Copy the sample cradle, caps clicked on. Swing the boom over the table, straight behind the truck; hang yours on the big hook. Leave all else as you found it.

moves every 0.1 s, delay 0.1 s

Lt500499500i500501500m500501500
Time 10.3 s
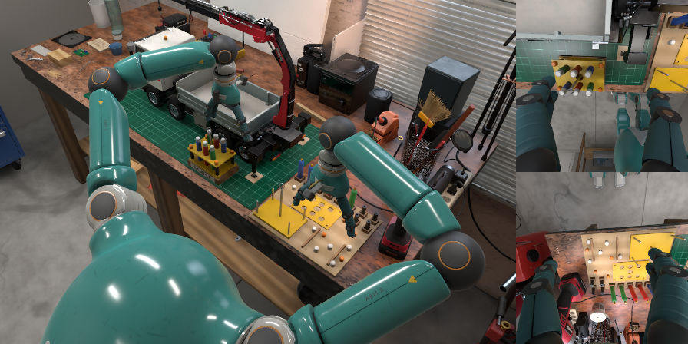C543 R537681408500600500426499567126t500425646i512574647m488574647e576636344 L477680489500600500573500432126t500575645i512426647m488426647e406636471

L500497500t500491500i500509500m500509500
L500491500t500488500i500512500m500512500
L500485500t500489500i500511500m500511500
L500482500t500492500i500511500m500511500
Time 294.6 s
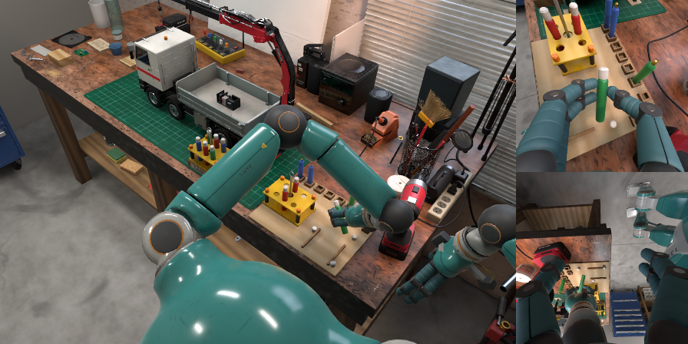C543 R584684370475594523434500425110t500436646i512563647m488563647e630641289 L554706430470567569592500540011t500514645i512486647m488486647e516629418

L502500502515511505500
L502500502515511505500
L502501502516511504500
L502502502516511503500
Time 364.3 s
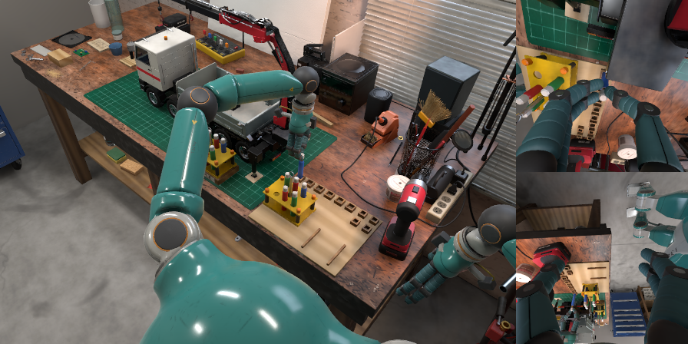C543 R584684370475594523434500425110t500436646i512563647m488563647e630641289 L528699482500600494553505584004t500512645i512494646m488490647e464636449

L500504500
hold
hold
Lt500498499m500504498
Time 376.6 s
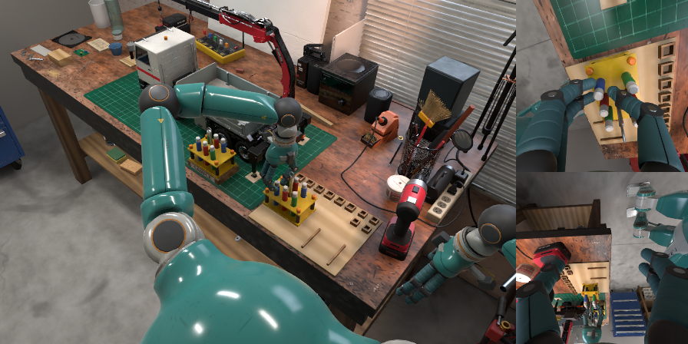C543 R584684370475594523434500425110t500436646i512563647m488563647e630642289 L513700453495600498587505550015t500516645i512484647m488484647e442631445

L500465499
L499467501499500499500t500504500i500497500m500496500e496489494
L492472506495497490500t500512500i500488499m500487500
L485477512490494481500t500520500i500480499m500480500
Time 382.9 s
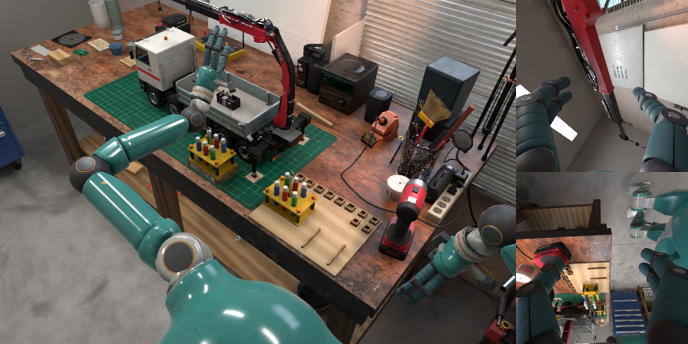C543 R584684370474594523434500425110t500436646i512563647m488563647e632660296 L474629520534440572506578562090t500554646i512447647m488447647e400669427

L512478526
L514477529
L514476528
L509477511503500499500
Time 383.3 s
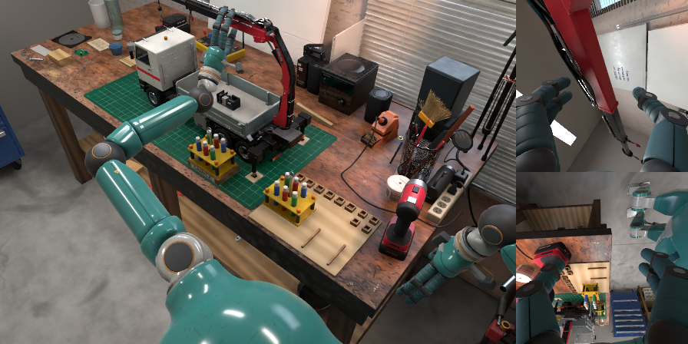C543 R584684370474594523434500425110t500436646i512563647m488563647e632660296 L480619532534440572506578562090t500554646i512447647m488447647e410663435

L503479488508500499500
L496484471512501500500
L492491464514501501500
L489498461515501504500
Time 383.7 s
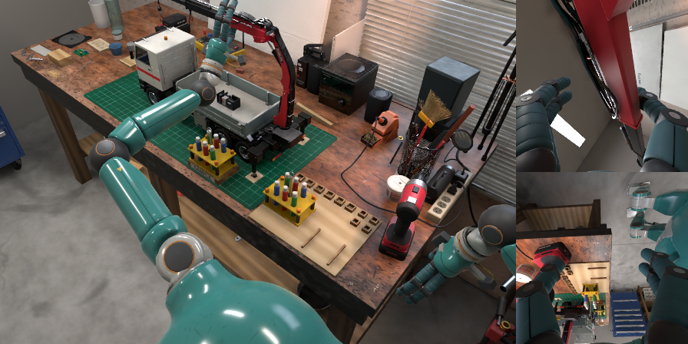C543 R584684370474594523434500425110t500436646i512563647m488563647e632660296 L479613523535430562506568573093t500558645i512447647m488447647e408664434

L489501459516501508500t500496500
L490504460516499510500t500495501
L492506461516498510500t500495501
L496506462516497509500t500495501
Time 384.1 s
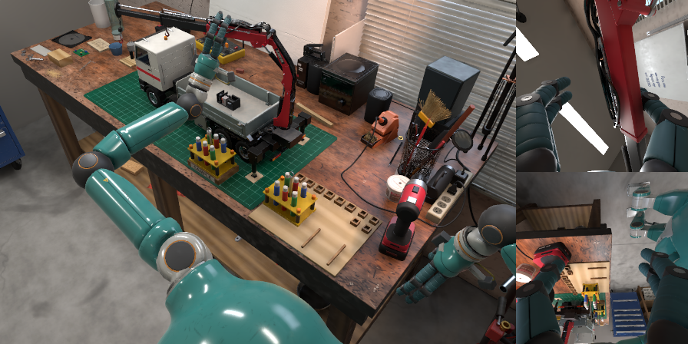C543 R584684370474594523434500425110t500436646i512563647m488563647e632660296 L476614505544423546498550587091t500556645i512447647m488447647e399669426

L499506463516496509500e486511485
L502507465515495510500t500496500
L504507468515495510500
L506508473515494509500
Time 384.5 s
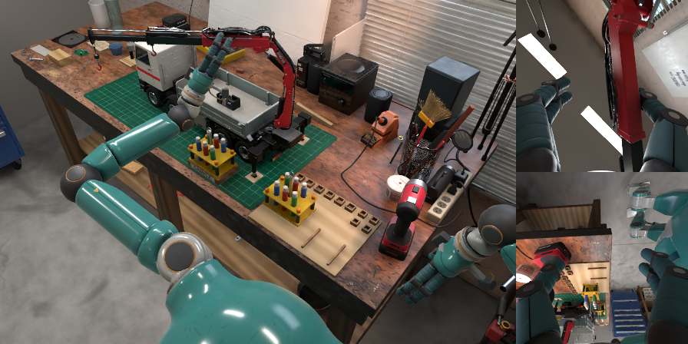C543 R584684370474594523434500425110t500436646i512563647m488563647e632660296 L477617490553421531486528595089t500553646i512447647m488447647e394672420

L508508476516493508500
L509508479516493507500
L509508481516493507500t500498500
L510508483515493506500
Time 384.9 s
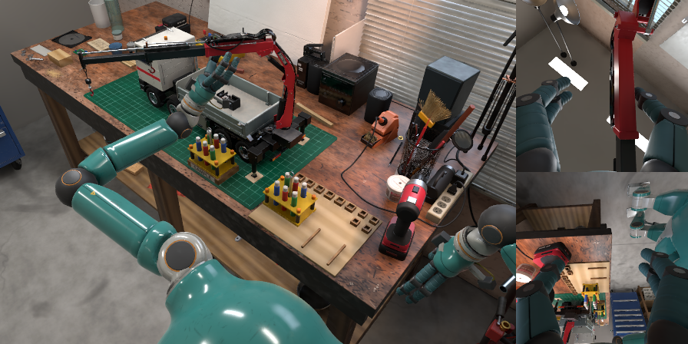C543 R584684370474594523434500425110t500436646i512563647m488563647e632660296 L480620481559422519473503596089t500553646i512447647m488447647e393672418

L511507484516493505500t500498500
L512508484516493504500t500498500
L512508484516492503500
L515507483516492503500
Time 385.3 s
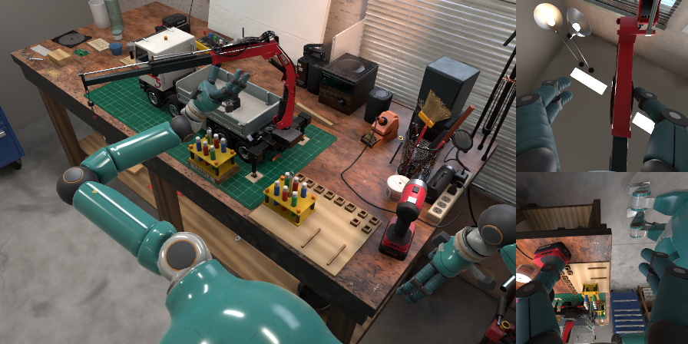C543 R584684370474594523434500425110t500436646i512563647m488563647e632660296 L485623474563423507463479590090t500554645i512447647m488447647e393671419

R500500500t500501500i500499500m500499500 L518507481517493503500
R496499506501500501500 L522506478516495502500
R491498513502500502500 L527506475515496502500
R484498524503500503500 L531505474513496502500
